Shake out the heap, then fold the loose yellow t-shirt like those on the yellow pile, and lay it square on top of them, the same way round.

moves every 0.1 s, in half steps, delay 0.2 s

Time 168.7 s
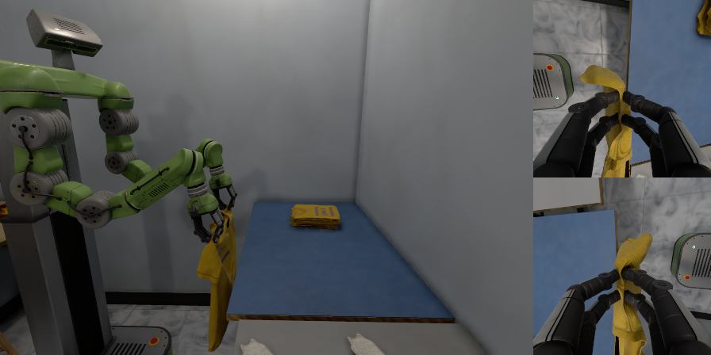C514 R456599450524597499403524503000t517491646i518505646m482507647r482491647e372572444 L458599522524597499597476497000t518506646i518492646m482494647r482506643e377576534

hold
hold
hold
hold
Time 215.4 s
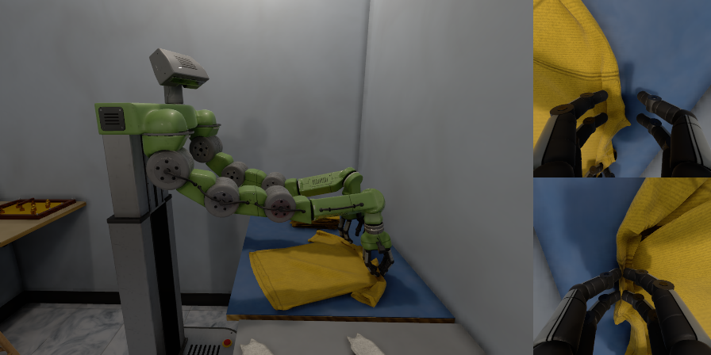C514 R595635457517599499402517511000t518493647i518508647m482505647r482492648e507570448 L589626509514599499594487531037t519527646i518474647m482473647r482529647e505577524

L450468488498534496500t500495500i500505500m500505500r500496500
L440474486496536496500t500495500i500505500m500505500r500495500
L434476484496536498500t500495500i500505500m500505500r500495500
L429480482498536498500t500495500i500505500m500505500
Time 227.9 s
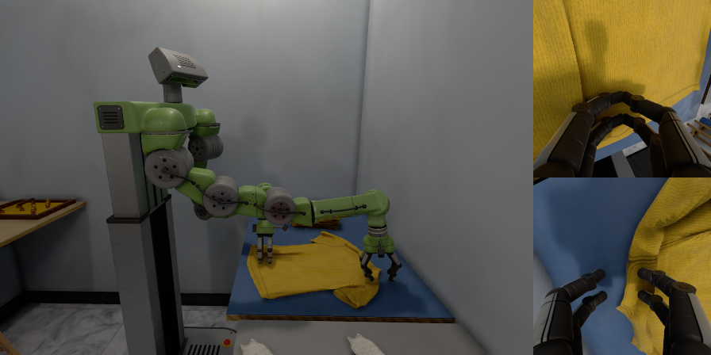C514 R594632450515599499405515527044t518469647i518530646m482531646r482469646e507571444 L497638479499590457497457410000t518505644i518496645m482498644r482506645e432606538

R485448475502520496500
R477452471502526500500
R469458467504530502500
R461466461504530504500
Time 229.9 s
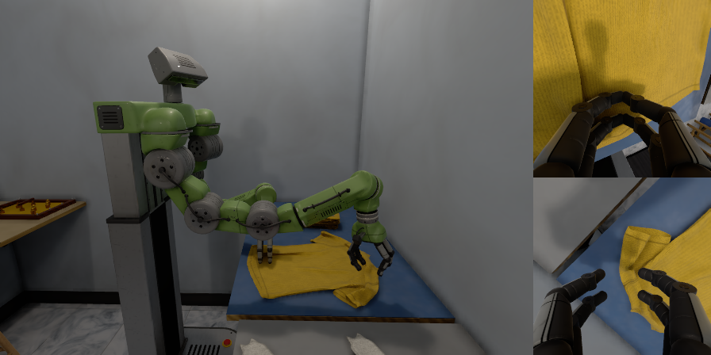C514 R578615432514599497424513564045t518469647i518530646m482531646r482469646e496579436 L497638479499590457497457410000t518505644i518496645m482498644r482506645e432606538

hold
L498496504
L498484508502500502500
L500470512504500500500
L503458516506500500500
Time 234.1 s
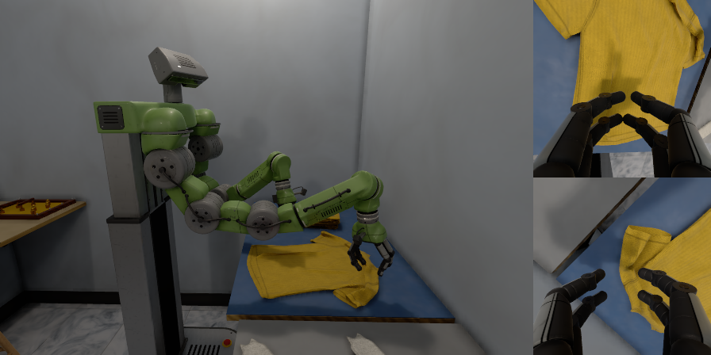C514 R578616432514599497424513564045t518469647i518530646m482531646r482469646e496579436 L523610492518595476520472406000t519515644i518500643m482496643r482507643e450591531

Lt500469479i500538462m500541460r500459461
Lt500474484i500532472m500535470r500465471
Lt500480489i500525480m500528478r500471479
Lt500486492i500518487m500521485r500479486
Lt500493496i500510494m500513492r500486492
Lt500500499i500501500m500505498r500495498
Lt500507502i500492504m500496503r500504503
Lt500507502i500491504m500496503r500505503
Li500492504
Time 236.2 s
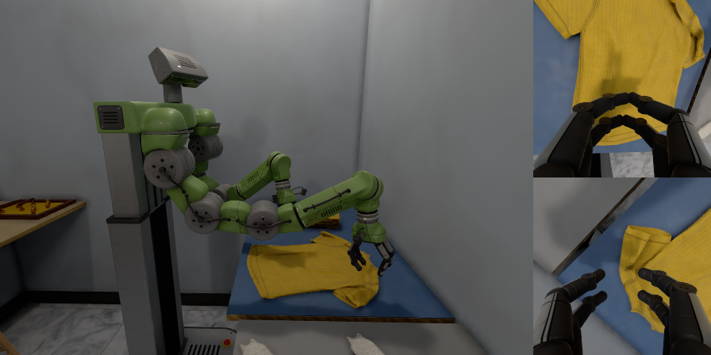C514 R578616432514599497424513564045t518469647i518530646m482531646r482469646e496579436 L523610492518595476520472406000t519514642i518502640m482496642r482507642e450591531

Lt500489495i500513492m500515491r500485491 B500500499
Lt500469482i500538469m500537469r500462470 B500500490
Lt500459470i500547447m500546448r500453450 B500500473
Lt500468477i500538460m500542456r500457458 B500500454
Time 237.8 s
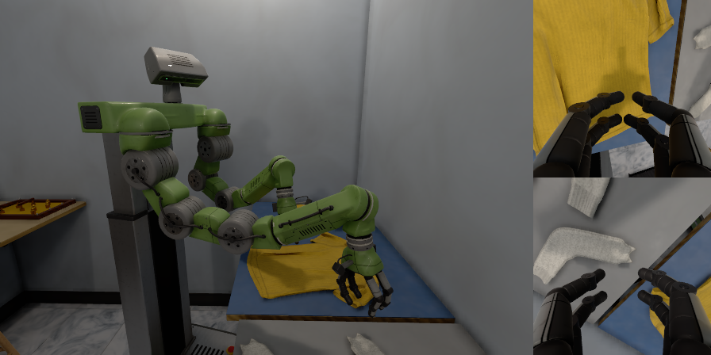C514 R559616393513599494443513581045t518469647i518530646m482531646r482469646e481579417 L520610465512595472496472404000t519515642i518502641m482496642r482507642e460591520

Lt500473482i500532470m500536467r500463467
Lt500479487i500526478m500530476r500469476
Lt500485491i500520485m500524483r500475483
Lt500491495i500512492m500517490r500482490
Lt500497499i500504498m500510496r500490496
Lt500503502i500495503m500501501r500498501
Lt500508503i500489506m500495504r500505504
Lr500504503
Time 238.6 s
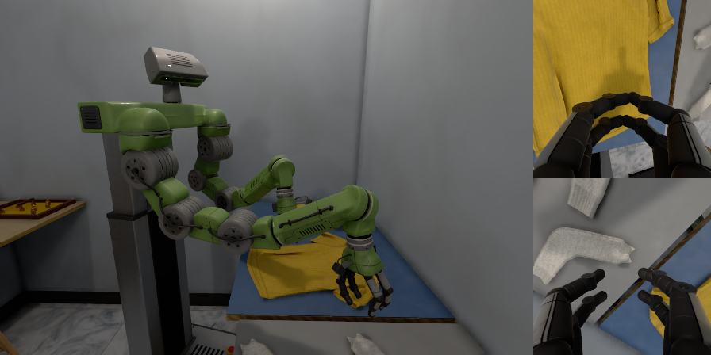C514 R559616393513599494443513581045t518469647i518530646m482531646r482469646e481579417 L520610465512595472496472404000t519514642i518503639m482496641r482507642e460591520

Lt499492497i500509495m500512493r500487493
Lt499471485i500535472m500536472r500464472
Lt500459470i500548447m500546448r500453449
Lt500467475i500539457m500543454r500457454
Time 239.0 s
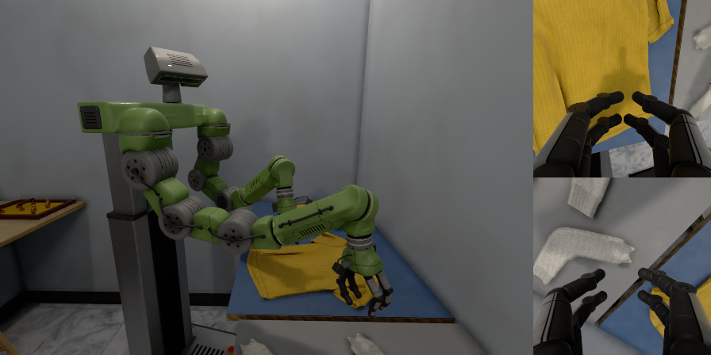C514 R559616393513599494443513581045t518469647i518530646m482531646r482469646e481579417 L520610465512595472496472404000t519515643i518500642m482496642r482507643e460591520

Lt500473481i500533468m500537465r500462465
Lt500479486i500527477m500531474r500468474
Lt500484491i500521484m500525482r500474482
Lt500491495i500513491m500518489r500481489
Lt500497498i500505497m500510495r500489495
Lt500503501i500496502m500502500r500497500
Lt500508503i500489506m500495504r500505503
Li500490506r500504503
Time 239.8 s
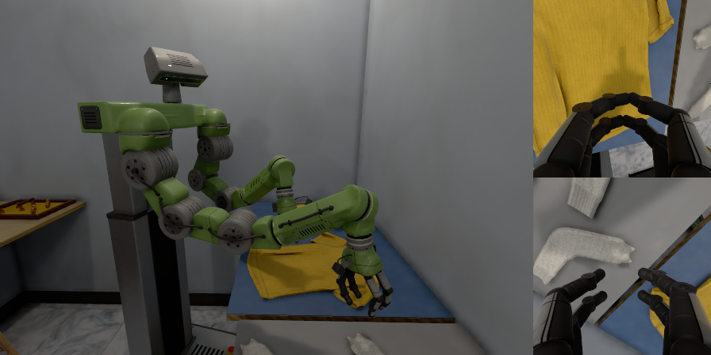C514 R559616393513599494443513581045t518469647i518530646m482531646r482469646e481579417 L520610465512595472496472404000t518515641i518503639m482496641r482507641e460591520

Lt500498500i500502500m500504498r500495498
Lt500476489i500530479m500530479r500469480
Lt500461475i500546454m500546455r500454456
Lt500465475i500540456m500544453r500455454
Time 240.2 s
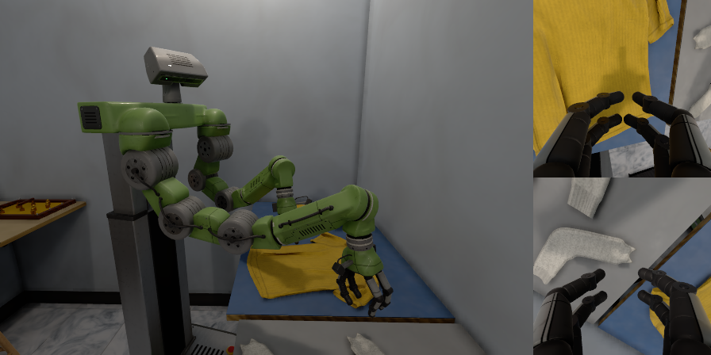C514 R559616393513599494443513581045t518469647i518530646m482531646r482469646e481579417 L520610465512595472496472404005t518518643i518497643m482495643r482508643e460591520

Lt500472481i500534467m500539464r500460464
Lt500478486i500527476m500532473r500466473
Lt500484490i500521484m500525481r500473481
Lt500490495i500513491m500518488r500481488
Lt500496498i500505497m500511494r500489494
Lt500503501i500496502m500502500r500497499
Lt500508503i500489506m500495504r500504503
Lr500504503
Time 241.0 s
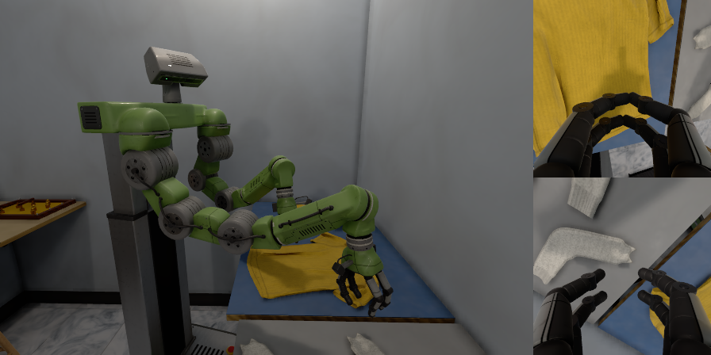C514 R559616393513599494443513581045t518469647i518530646m482531646r482469646e481579417 L520610465512595472496472404000t518514642i518503640m482497641r482507642e460591520

Lt500498500i500502500m500504498r500495498
Lt500476488i500530478m500530478r500470479
Lt500461475i500546454m500546455r500454456
Lt500465474i500541453m500545451r500454452
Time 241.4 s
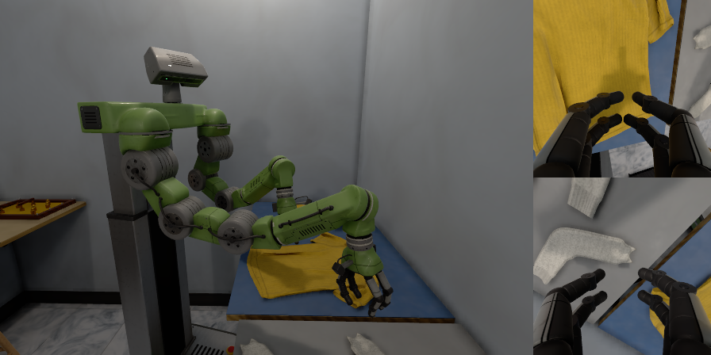C514 R559616393513599494443513581045t518469647i518530646m482531646r482469646e481579417 L520610465512595472496472404005t518518644i518497643m482495643r482508643e460591520

Lt500471479i500535464m500540461r500459462
Lt500476485i500529474m500534471r500465472
Lt500483490i500523482m500527479r500471480
Lt500489494i500516489m500520486r500479486
Lt500495497i500508495m500513492r500486492
Lt500501500i500499501m500505498r500495498
Lt500507503i500490505m500496503r500504503
Lt500507503i500490505m500495503r500504503
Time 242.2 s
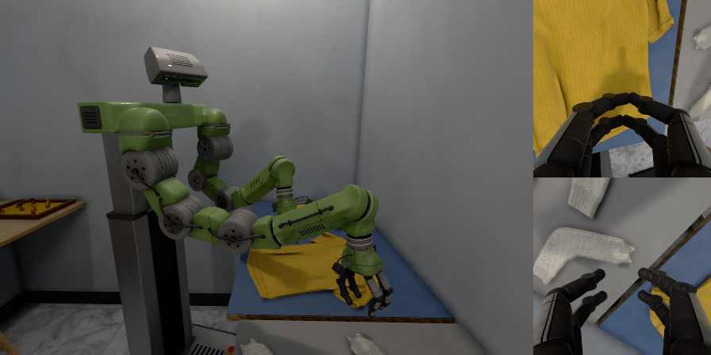C514 R559616393513599494443513581045t518469647i518530646m482531646r482469646e481579417 L520610465512595472496472404000t518515641i518503640m482496641r482507641e460591520

Lt500504502i500494503m500499501r500501501
Lt500481491i500524484m500526483r500474484
Lt500464477i500543459m500544460r500456461
Lt500461472i500545451m500546450r500454451
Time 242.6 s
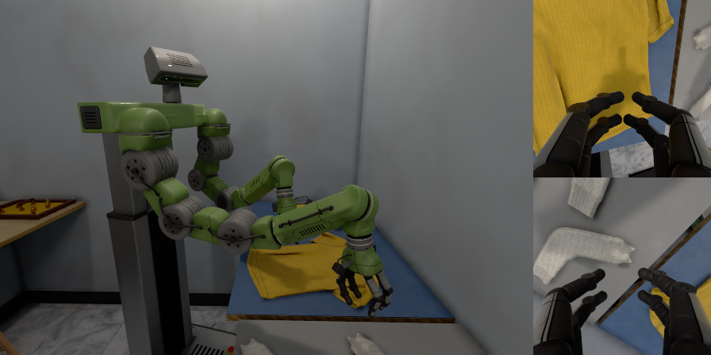C514 R559616393513599494443513581045t518469647i518530646m482531646r482469646e481579417 L520610465512595472496472404002t518517643i518499642m482496642r482507643e460591520

Lt500470479i500536464m500540460r500458460
Lt500475485i500530474m500534470r500464470
Lt500481489i500523482m500528478r500470478
Lt500488493i500516489m500521485r500478485
Lt500494497i500508495m500513492r500485492
Lt500501501i500500501m500506498r500494498
Lt500507503i500491506m500497503r500503503
Lt500507503i500490506m500495503r500504503
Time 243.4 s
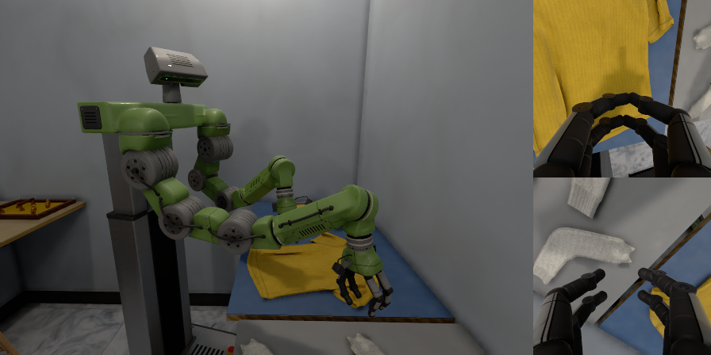C514 R559616393513599494443513581045t518469647i518530646m482531646r482469646e481579417 L520610465512595472496472404000t518514642i518503639m482496641r482507642e460591520

Lm500496502
Lt500486494i500517489m500519489r500480489
Lt500468481i500539465m500540467r500459467
Lt500459471i500547448m500547449r500453450
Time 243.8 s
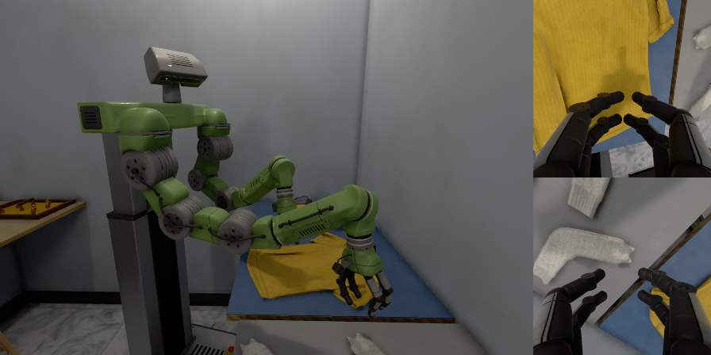C514 R559616393513599494443513581045t518469647i518530646m482531646r482469646e481579417 L520610465512595472496472404006t518518644i518497644m482495643r482508643e460591520

Lt500467476i500538458m500543454r500456454
Lt500473482i500532470m500538465r500461465
Lt500479487i500527478m500531474r500467474
Lt500485491i500520485m500525481r500474481
Lt500491495i500512492m500517489r500481488
Lt500498499i500504498m500510495r500489495
Lt500504502i500496503m500501501r500498500
Lt500508503i500490506m500495503r500505503
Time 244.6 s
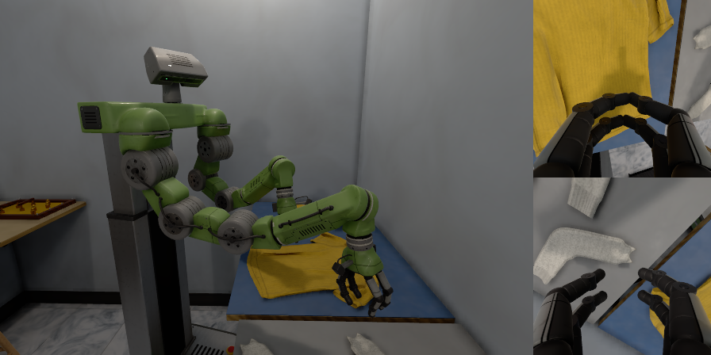C514 R559616393513599494443513581045t518469647i518530646m482531646r482469646e481579417 L520610465512595472496472404000t518514641i518503639m482496641r482507642e460591520

Lm500496503
Lt500490496i500511493m500514491r500485491
Lt500470483i500536469m500537470r500462470
Lt500459471i500547448m500546449r500453450
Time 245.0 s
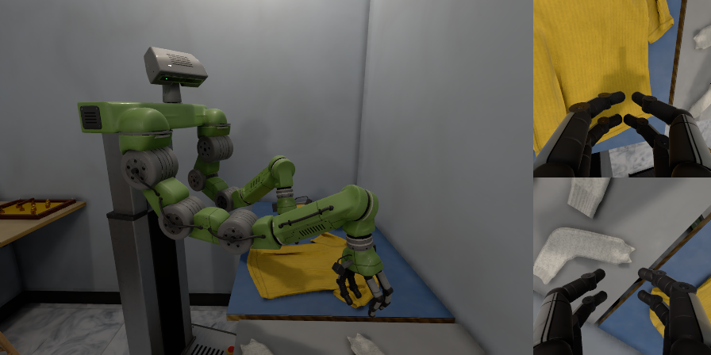C514 R559616393513599494443513581045t518469647i518530646m482531646r482469646e481579417 L520610465512595472496472404006t518519644i518497643m482495643r482509643e460591520

Lt500467476i500539458m500542455r500457456
Lt500473482i500533469m500537465r500462466
Lt500478486i500527477m500531474r500468474
Lt500484491i500520485m500525482r500474482
Lt500490495i500513491m500518489r500481489
Lt500497498i500505497m500510495r500489495
Lt500503502i500496503m500502501r500497501
Lt500508503i500490506m500495504r500505504
Lt500507503i500490506r500504503
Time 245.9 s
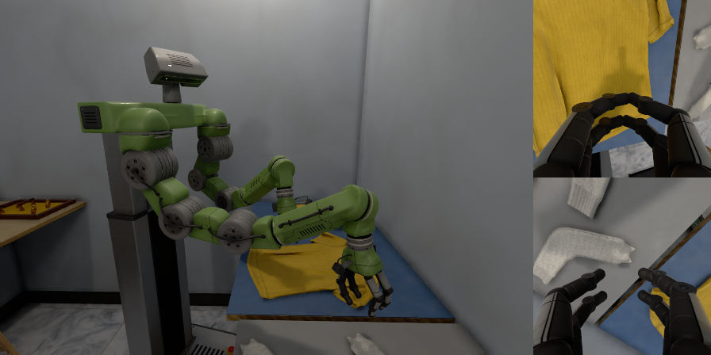C514 R559616393513599494443513581045t518469647i518530646m482531646r482469646e481579417 L520610465512595472496472404000t518514641i518503639m482496641r482507641e460591520

Lt500500501i500499501m500502499r500497499
Lt500477490i500528481m500528481r500471481
Lt500462476i500545456m500545457r500454458
Lt500463472i500542452m500545450r500454451
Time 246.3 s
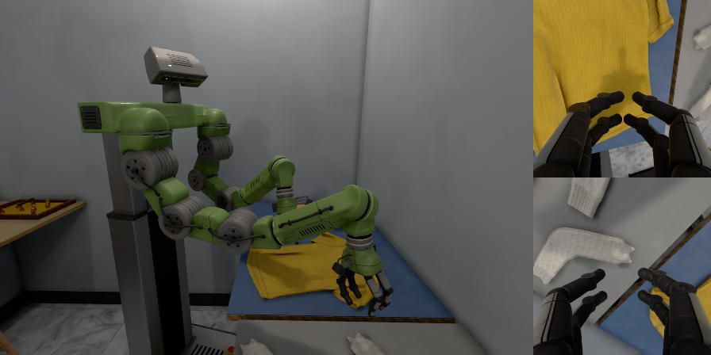C514 R559616393513599494443513581045t518469647i518530646m482531646r482469646e481579417 L520610465512595472496472404007t518519644i518496644m482494643r482509644e460591520

Lt500469477i500536462m500541459r500458459
Lt500475483i500530472m500535469r500464469
Lt500481488i500524480m500528478r500470477
Lt500487493i500517488m500522485r500477485
R498494502 L498494502t500493496i500509494m500514491r500484491
R498480502e502482500 L498482502t500500499i500501500m500506498r500493497e502482498
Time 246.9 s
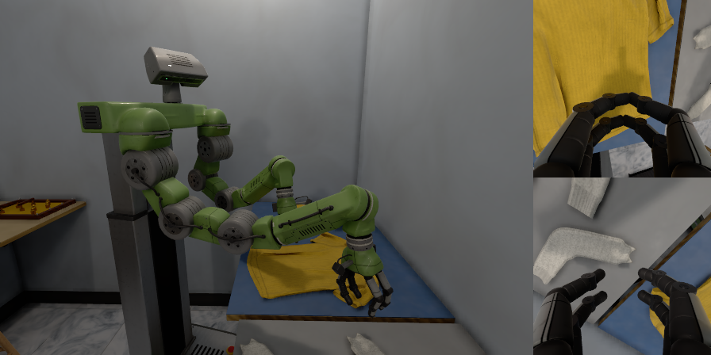C514 R559616393513599494443513581045t518469647i518530646m482531646r482469646e481579417 L520610465512595472496472404000t518513642i518504639m482497641r482506642e460591520

R498462500e502464500 L498464500t500506503i500492505m500498503r500502502e502466498
R498450500e502454498 L498452500t500507503i500490506m500495503r500505503e504454498
R496448500e502452498 L498448502m500496502r500504502e504452498
R498450502e502452500 L498450502t500485493i500518488m500520487r500480487e502452498
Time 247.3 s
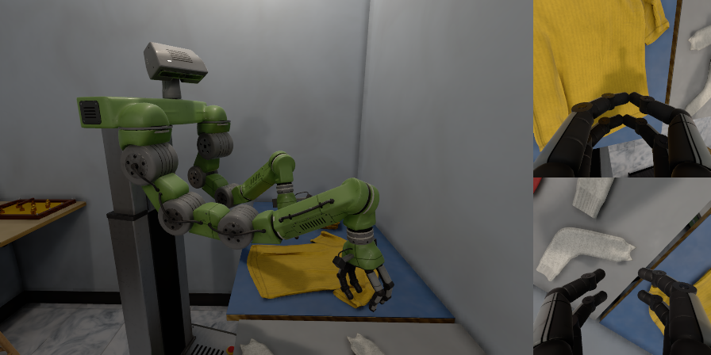C514 R559609393513599494443512581045t518469647i518530646m482531646r482469646e481573417 L520603464512595472496472404004t518518644i518498643m482494643r482509644e460585520

R498458502e502456500 L498458502t500466480i500540463m500540464r500459465e500458500
R498474502e500470500 L498476502t500460471i500546448m500545450r500454451e500472500
Lt500468477i500538460m500541457r500458458
Lt500474482i500532470m500536468r500463468
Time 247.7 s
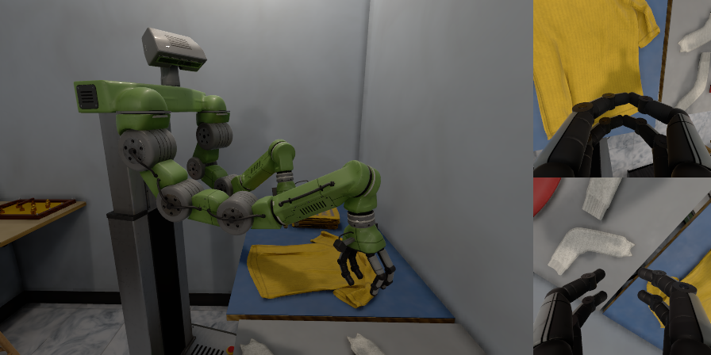C514 R559600393513599494443513581045t518469647i518530646m482531646r482469646e481564417 L520595465512595472496472404000t518512641i518504639m482497640r482506640e460576520

Lt500480488i500526479m500530477r500469477
L498498500t500486492i500519486m500523484r500475484
R498498500 Lt500492496i500512493m500516491r500483491
Lt500498499i500503498m500509496r500491496
Lt500504502i500495504m500501502r500499502
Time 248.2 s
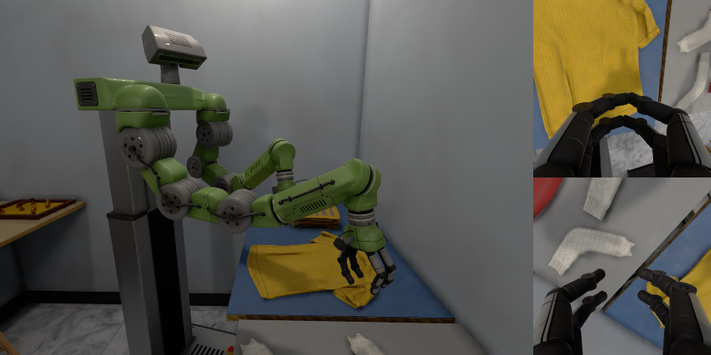C514 R559601393513599494443513581045t518469647i518530646m482531646r482469646e481564417 L520595465512595472496472404000t518514641i518503639m482496640r482506641e460576520

Lt500508503i500490506m500495504r500505504
R496498502 L502500500t500511504i500472507m500478505r500519505
R488500504500502500500 L510502498500496500500t500507503i500476505r500517503
R478504507502504500500 L520504497500490500500t500502502i500483503m500485502r500512502
R466508509502506502500 L532508491498484502500t500498501i500495501m500496501r500503501
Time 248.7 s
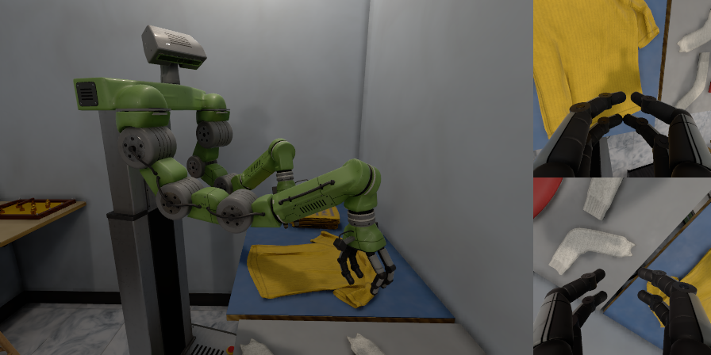C514 R559601393513599494443513581045t518469647i518530646m482531646r482469646e480564418 L521595464512595472496472404019t518523645i518488646m482486645r482516646e460576520

R458510511504510502500 L542514487498478502500t500497500i500501500m500501500r500499500
R450512514504512502500 L553518484500474502500m500503500r500497500
R445514518504512502500 L559518482500472500500t500498500i500502500
R443516520506512502500 L561520480498472500500t500498500i500502500m500503500r500497500
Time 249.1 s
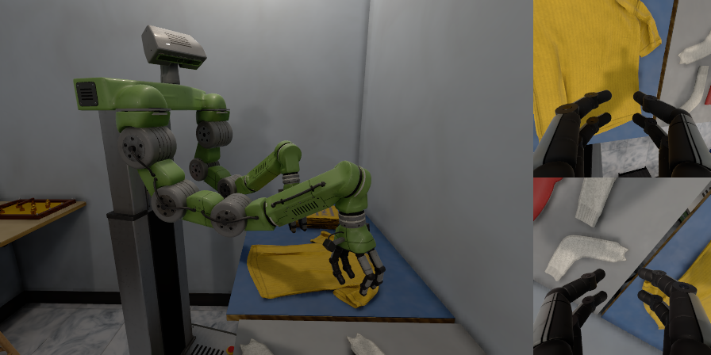C514 R552603395512599495448511584045t518469647i518530646m482531646r482469646e474569419 L529598462514595473509472404028t518522646i518478647m482477647r482523647e467578516

R445516522506512502500 L559522478498470502500
R445516524506512504500 L559522478498470502500m500502500r500498500
R447516526504512504500e459508515 L559522476498470500500t500499500i500501499
R449516528504512504500 L557524474498472500500
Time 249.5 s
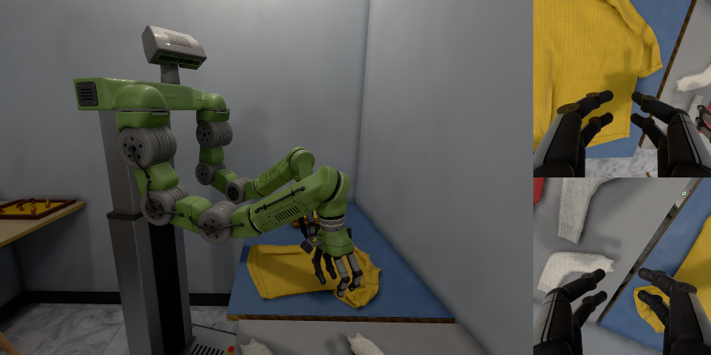C514 R540606400511599498455507589045t518469647i518530646m482531646r482469646e464575422 L542602457517596476530472409024t518520646i518480647m482480646r482520647e476579510

R449516532504512504500 L555524472498474500500i500501500m500501500r500499500
R451518534504512504500 L557528472496476500500
R451516534502514506500 L557528470496476500500t500499500i500501500m500501500r500499500
R453516536502514506500 L555530468496478500500
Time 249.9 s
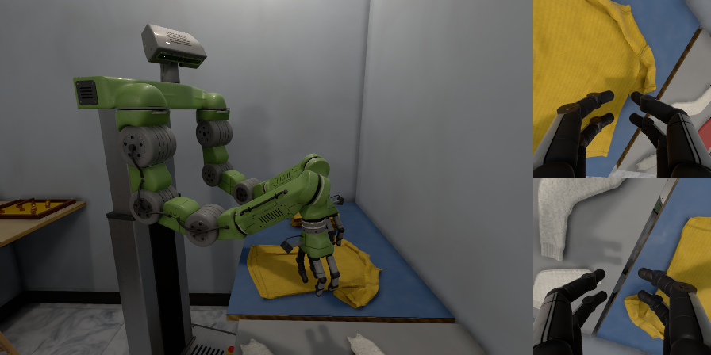C514 R529610406509600499463504593045t518469647i518530646m482531646r482469646e454578426 L554608452520596479547472416022t518519646i518481647m482481646r482519647e484578504

R453516540502514506500 L555530466496478500500
R453516540500512506500 L553530466494478500500
R455516543500512506500 L551530466494478500500
R457516545502512504500e451470518 L551530464496480500500e521492485
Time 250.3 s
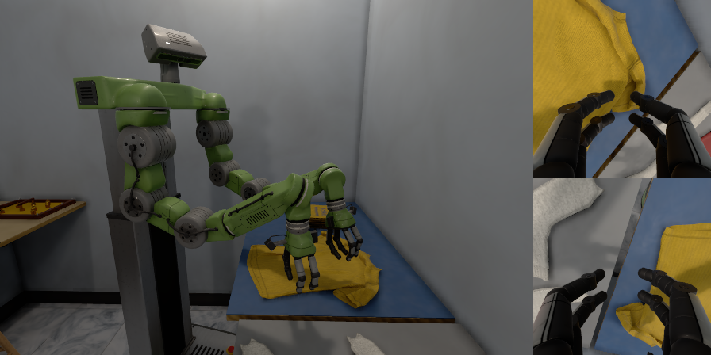C514 R520613414505600500473502596045t518469647i518530646m482531646r482469646e445581430 L567615444522596480561471426021t518518646i518482646m482482646r482518647e492575498

R459516545502512504500 L549530464496480500500
R465514543502512504500 L545528465496482500500
R471512535502510504500e476500509 L537526471496484500500e521476485
R479510527502506504500e482496505 L527518477496488500500
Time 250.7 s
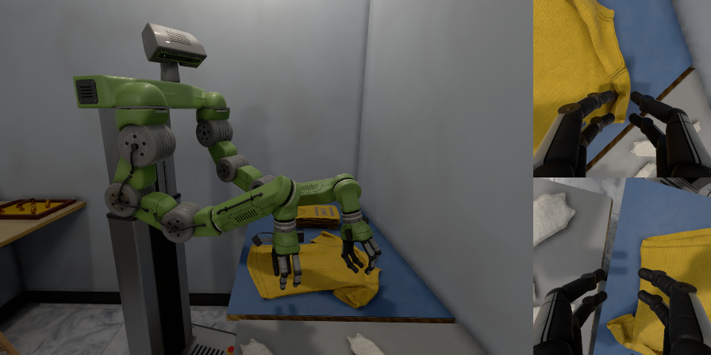C514 R511617423502600500481501598045t518469647i518530646m482531646r482469646e436578433 L578621437523595481571470437021t518518646i518482646m482482646r482518647e501569491

R483506519500504502500 L515512484498492500500
Re496504502 L506502492e508470492
Le502480498
hold
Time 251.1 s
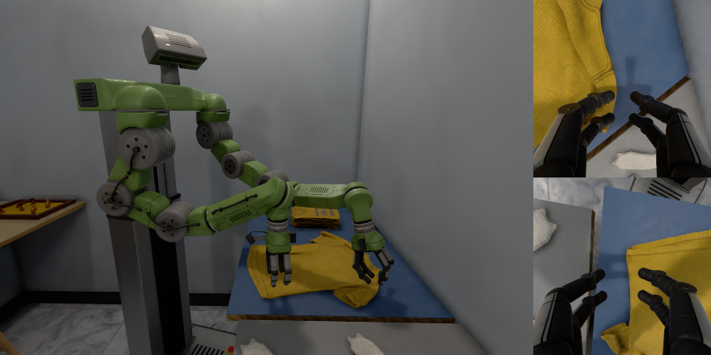C514 R507619428500600500486500599045t518469647i518530646m482531646r482469646e433578434 L583625432524595482576470443021t518518646i518482646m482482646r482518647e505564488

hold
hold
R498516504t500501500i500499500m500499500 L498508502
R496534508500498500500t500504499i500495499m500495499r500505499 L500518502
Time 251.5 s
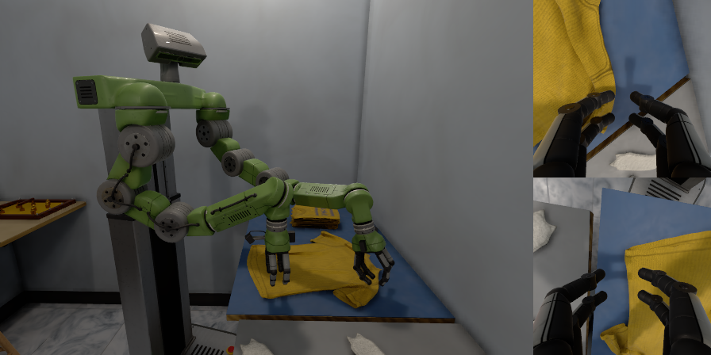C514 R507619428500600500486500599045t518469647i518530646m482531646r482469646e433578434 L583625432525595481576469443021t518518646i518482646m482482646r482518647e504563488

R496542510500496500500t500516495i500477493m500477493r500523493 L500522502
R496542508500496500500t500501500i500498500m500498500r500501500 L500522500
R496542508500496500500t500513497i500482495m500481495r500518495 L500522500
R496540508500496500500t500493503i500511504m500510504r500490504 L500522500
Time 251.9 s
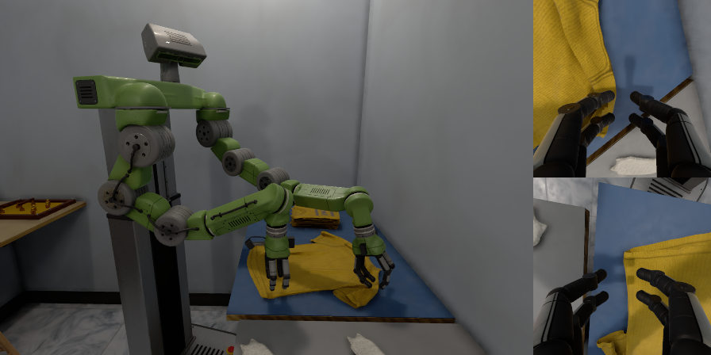C514 R506626429500600500484500599025t518478644i518519644m482520644r482480643e431583435 L584629432525595481576469443021t518518646i518482646m482482646r482518647e505563488

R496536508i500509502m500508502 L500518502
R498532508500498500500 L500518502
R498524506r500494501 L500512502
R496516504500498498500 L498508502
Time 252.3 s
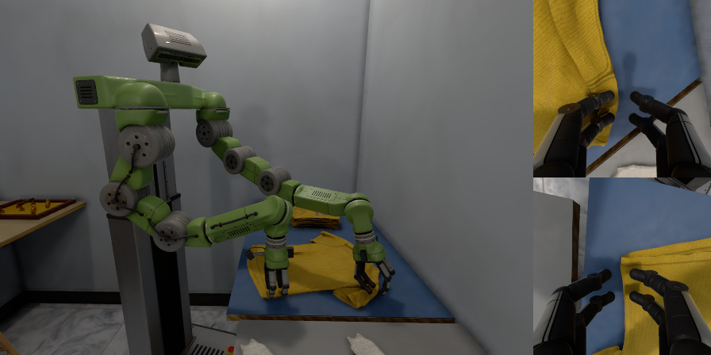C514 R506634430499600500482500598034t518474646i518524646m482524646r482476646e430587435 L584634432525595481576469443021t518518646i518482646m482482646r482518647e506561487

hold
R498502502 L498498502
hold
Rm500502501
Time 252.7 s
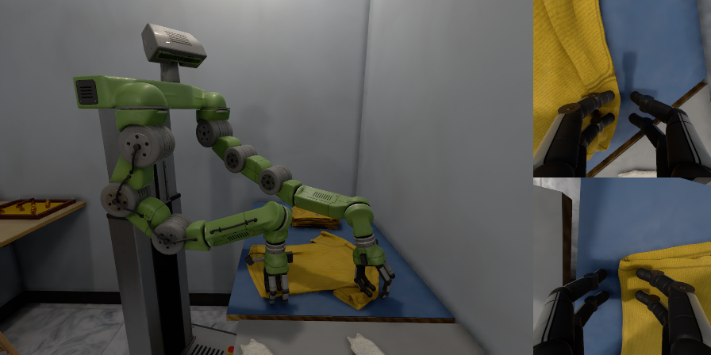C514 R506637431500600500481500598039t518472647i518527646m482527646r482472647e429588435 L584636431525595481576469443020t518518646i518482646m482482646r482518647e507561487

Ri500501501
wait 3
Rm500502501
Ri500502501 L498498504
hold
hold
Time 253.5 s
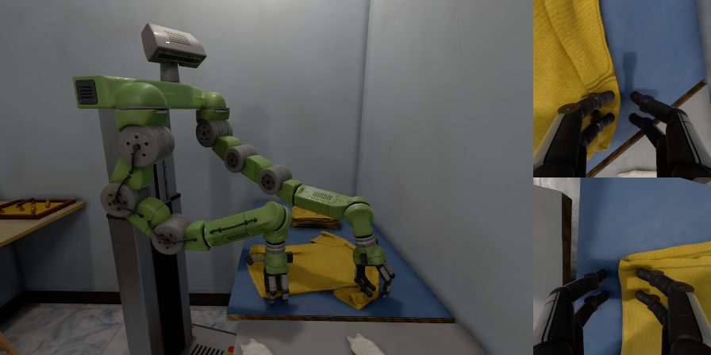C514 R506637431500600500481500598039t518472647i518527647m482527647r482472647e430588435 L584636432525595481576469443020t518518646i518482646m482482646r482518647e507561487

Rm500503500
L498500502
Ri500502500 L498502500
L498506500
L500506500
R498504502 L500508502
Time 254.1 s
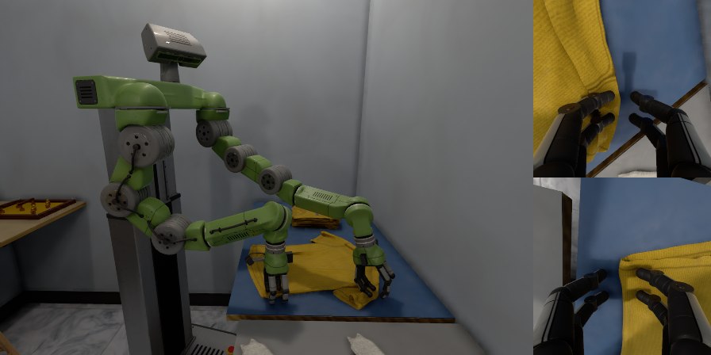C514 R506637431500600500481500598039t518472647i518528647m482529647r482472647e430588435 L585636431525595481576469443020t518518646i518482646m482482646r482518647e507560487

L498508502i500499501m500499501
hold
Rm500501501
R498504500 Li500497502m500497502
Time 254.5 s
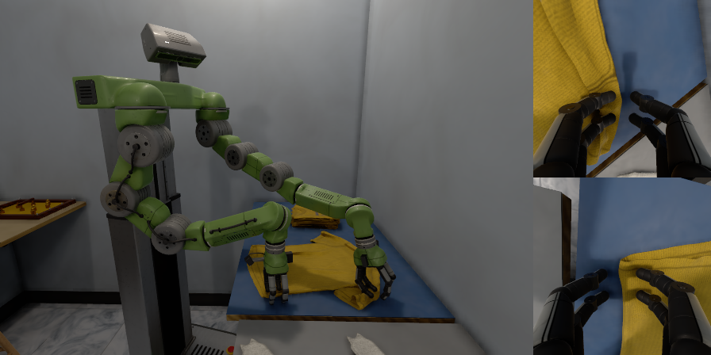C514 R506637431500600500481500598039t518472647i518527646m482529646r482472647e430588435 L585637431525595481576469443018t518518646i518484645m482484646r482518647e508557486

Ri500503501
Li500496502m500496502
Li500496502
Lm500496502
R498504500502500502500t500505500i500496501m500495500r500505500 Li500495502m500495502
R498504500510500504500i500496500
R500504500512500504500t500505500i500495500m500495500r500505500 Li500495502
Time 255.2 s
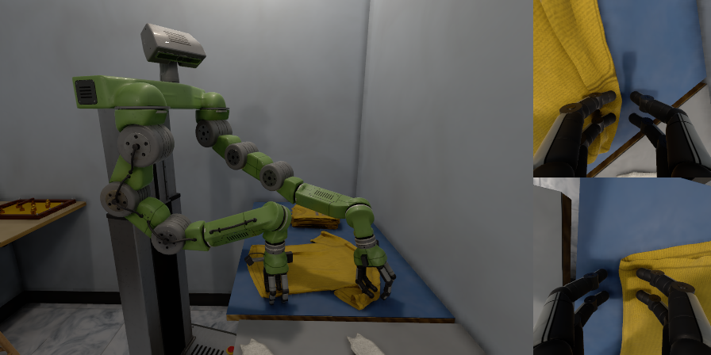C514 R505637431500600501481499598038t518473647i518528647m482528647r482472647e430588435 L585636431525595481576469443019t518518646i518483646m482483646r482518647e508557486

Rt500505500i500494500m500495500r500505500 Lm500495502
Rt500505500i500495500m500495500r500505500 Li500494502
R498504502t500505500i500495500m500495500r500505500 L496510504m500494502
Rt500505500i500494500m500495500r500505500
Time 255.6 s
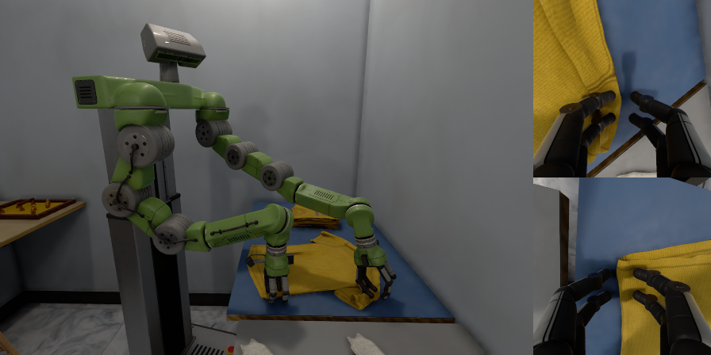C514 R506637431499600506481494598026t518480647i518522647m482522647r482478647e431588434 L585636431525595481576469443019t518518646i518483647m482483647r482518647e508557486

Rt500505500m500495500r500505500
R498504502t500505500i500495500m500495500r500505500
R498506502t500505500i500494500m500495500r500505500
Rt500505500i500494500m500494500r500505500 Li500494501
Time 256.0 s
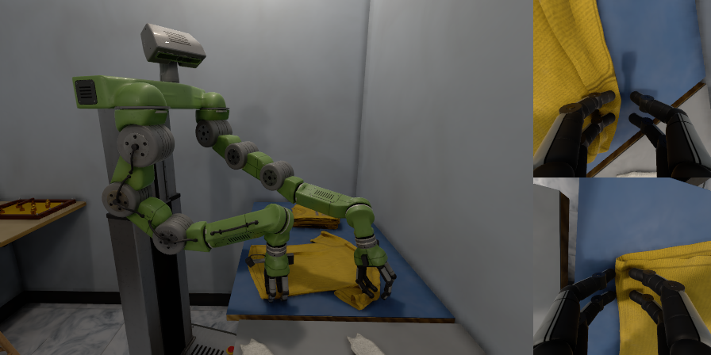C514 R506638431499600506481494598015t518485647i518517647m482517647r482483646e431588434 L585636431525595481576469443020t518518646i518482647m482482647r482518647e509557486

R498504502t500505500i500494500m500494500r500505500 Lm500494501
Rt500505500i500494500m500494500r500505500
Rt500505500i500494500m500494500r500505500
R498506500t500505500i500494500m500494500r500505500 Li500494502
